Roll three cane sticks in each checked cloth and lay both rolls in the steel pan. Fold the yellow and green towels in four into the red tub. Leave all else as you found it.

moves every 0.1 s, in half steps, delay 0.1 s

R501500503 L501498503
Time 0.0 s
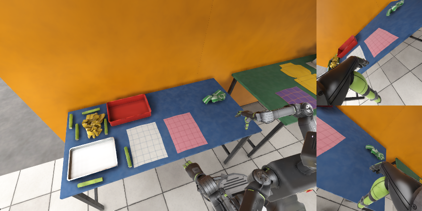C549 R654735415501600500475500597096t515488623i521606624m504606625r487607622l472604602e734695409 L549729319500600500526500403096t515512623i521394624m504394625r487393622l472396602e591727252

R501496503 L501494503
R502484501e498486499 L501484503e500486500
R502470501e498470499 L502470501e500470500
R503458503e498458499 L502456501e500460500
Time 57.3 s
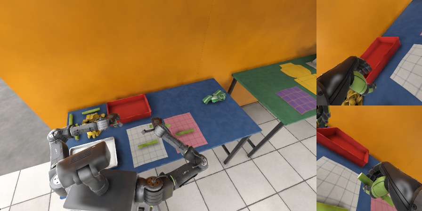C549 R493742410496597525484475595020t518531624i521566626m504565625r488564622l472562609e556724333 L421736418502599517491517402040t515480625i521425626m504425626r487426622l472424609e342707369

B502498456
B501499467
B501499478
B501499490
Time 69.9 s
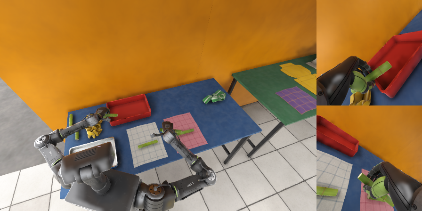C549 R510742402499597525497475597020t517531624i520566626m504565625r488564622l472562609e563724314 L397742439504593535492536407021t515472624i521436626m504436625r487437622l472438609e327711362

Rt501531486m501491497 L581496467504512500500t500478493r501505498
L583498470504512500500
L582498472504512500500
L574498475504510500500
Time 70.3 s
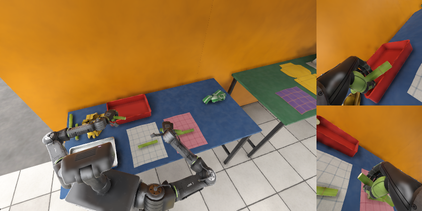C549 R510742402499597525497475597020t517531624i520566626m504565625r488564622l472562609e563724314 L415742433507592539484539409021t515472624i521436626m504436625r487437621l472438609e336714370

L562496479504508500500
L547496484504506500500e530504522
L532498489503504499500
L516496493
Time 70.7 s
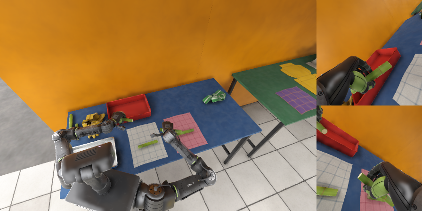C549 R510742402499597525497475597020t517531624i520566626m504565625r488564622l472562609e563724314 L428742430510591541479542412021t515472624i521436626m504436625r488437621l472438609e343716375

L503498497500502500500
hold
hold
L499498497
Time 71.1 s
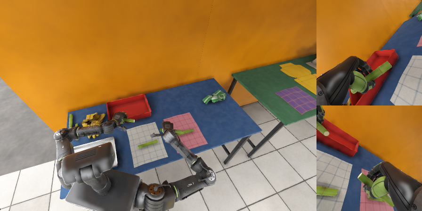C549 R510742402499597525497475597020t517531624i520566626m504565625r488564622l472562609e563724314 L429742430510591541478542412021t515472624i521436626m504436625r488437621l472438609e343716375

hold
L499498497
L497498497
hold
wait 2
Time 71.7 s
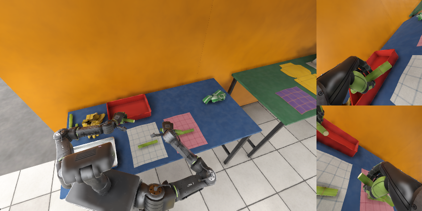C549 R510742402499597525497475597020t517531624i520566626m504565625r488564622l472562609e563724314 L429742429510591541478542412021t515472624i521436626m504436625r488437621l472438609e343716375

B500498501
B500493505
L501498498 B500485510
B500477515
B500469520
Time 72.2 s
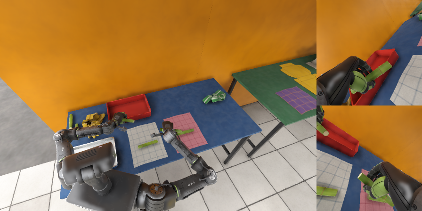C549 R510742402499597525495475597020t517531624i520566626m504565625r488564622l472562609e566724316 L429742429510591541480542412021t515472624i521436626m504436625r488437621l472438609e345716373

B501462525
B501455529
B501450532
B501445535
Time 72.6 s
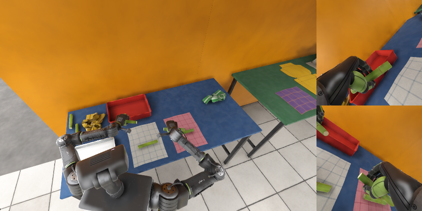C549 R518742404497597525488475596020t517531624i520566626m504565625r488564622l472562609e579724321 L435742424507591542486542410021t515472624i521436626m504436625r488437621l472438609e355716363

B502441539
B502438541
B502435542
B502434543
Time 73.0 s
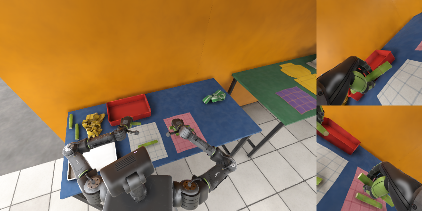C549 R531742408494597525476475594020t517531624i520566626m504565625r488564622l472562609e605724336 L446742418501591542498542409021t515472624i521436626m504436625r488437621l472438609e377716344

B502433544
B502434543
B502436542
B502438540
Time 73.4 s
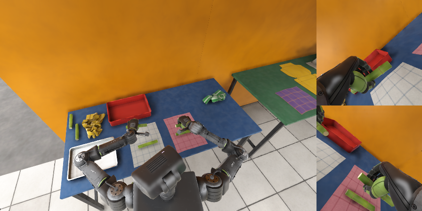C549 R543742414490597524464475590020t517531624i520566626m504565625r488564622l472562609e625724353 L458742412495591542510542410021t515472624i521436626m504436625r488437621l472438609e398716330

Rt502531487m500490496r500497499 B502441538
B502446536
B501451533
B501457528
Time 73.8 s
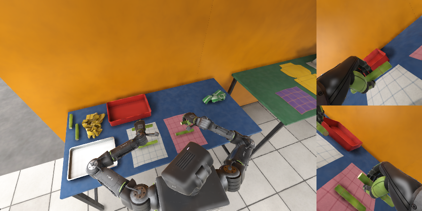C549 R552742421488597522455475585020t517531624i520566626m504565625r488564622l472562609e638724365 L467742410491591541519542411021t515472624i521436626m504436625r488437621l472438609e413716323

B500464524
B500471519
B500478514
B500485509
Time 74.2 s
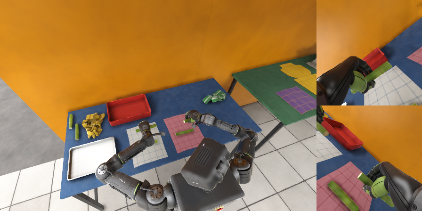C549 R558742425486597521448475582020t518531624i520566626m504565625r488564622l472562609e647724377 L474742408488591540526542413021t515472624i521436626m504436625r488437621l472438609e427716317

B500493505
hold
hold
hold
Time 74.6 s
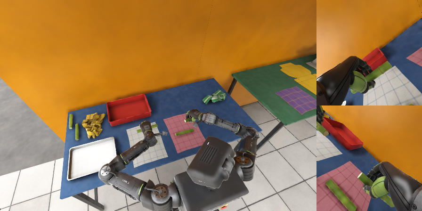C549 R559742426486597521447475581020t518531624i520566626m504565625r488564622l472562609e649724380 L475742408487591540527542414021t515472624i521436626m504436625r488437621l472438609e430716316

hold
hold
hold
hold
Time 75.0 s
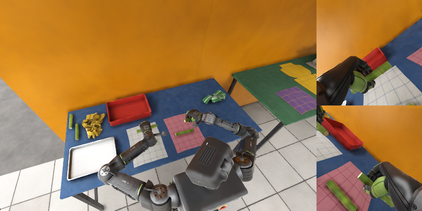C549 R559742426486597521447475581020t518531624i520566626m504565625r488564622l472562609e650724379 L475742408487591540527542413021t515472624i521436626m504436625r488437621l472438609e430716316

hold
R492510486506504502500 L501510486502500501500
R486528475511510504500 L503524471506500502500
R476544463517514507500 L505542455510498502500
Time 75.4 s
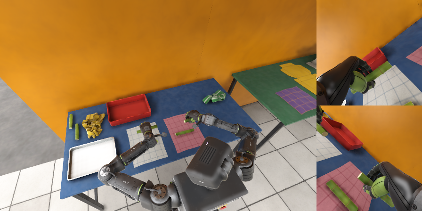C549 R558744425485596524449472581020t518531624i520566626m504565625r488564622l472562609e650725379 L475744406487590541527543414021t515472624i521436626m504436625r488437621l472438609e430717316

R469554453522518511500 L505552444512498502500
R465562448524520511500 L506558440512500502500
R464560449524520511500 L505556442512500502500
R470552456522518511500 L506550446511498504500e497524463
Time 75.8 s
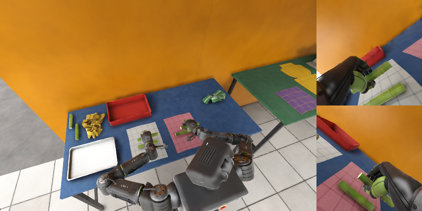C549 R551756416483590541462456582020t518531624i520566626m504565625r488564622l472562609e645738376 L476756395485586549527551418021t515472624i521436626m504436625r488437621l472438609e428724307

R475544465519516507500 L507540455509498504500
R482532474515512506500 L504530467507500503500
R488522480511508504500 L502522477504500501500
R494510489t500531487 L502510488
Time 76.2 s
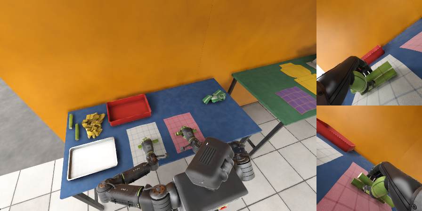C549 R545765409482583553474444579020t518531624i520566626m504565625r488564622l472562609e636752370 L477764386482582554526557422021t515472624i521436626m504436625r488437621l472438609e428729299

R500500496502502501500
R503498499e500496506 L503498499500500500500
hold
hold
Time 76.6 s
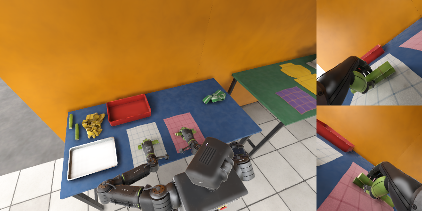C549 R545766408482582555476442578020t518531624i520566626m504565625r488564622l472562609e635754369 L477765386482582554526557422021t515472624i521436626m504436625r488437621l472438609e428730298

hold
hold
R502496501
hold
hold
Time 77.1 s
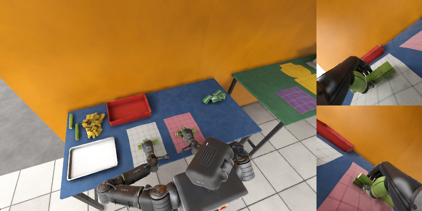C549 R545766409482582555475442578020t518531624i520566626m504565625r488564622l472562609e635754369 L477765386482582554526557422021t515472624i521436626m504436625r488437621l472438609e428730298

R503498499
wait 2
R501504496500496496500 L501502498
R501510496498492493500 L501508496497502501500t501479494r500505498
R503512499497492492500 L503512497496502500500
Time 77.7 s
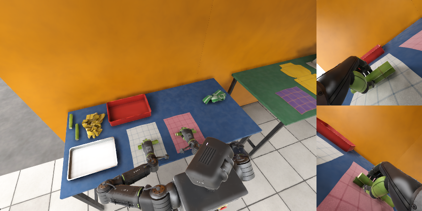C549 R545767408483583554472444578020t518531624i520566626m504565625r488564622l472562609e636753369 L477766385482582554525557422022t515472624i521436626m504436625r487437621l472438609e428730298

R503512497497492492500 L503510499494502500500
R501512496499490491500 L503510499
R501510496498490493500 L501508496496500500500
R501506496 L501506496
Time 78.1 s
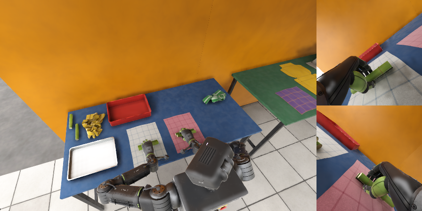C549 R545770408485585551463447577020t518531624i520566626m504565625r488564622l472562609e638751370 L477769385483585550525553419022t516472625i521436625m504436625r487437621l472438609e429730298

hold
R503498499501500498500
hold
R501498498500500500500
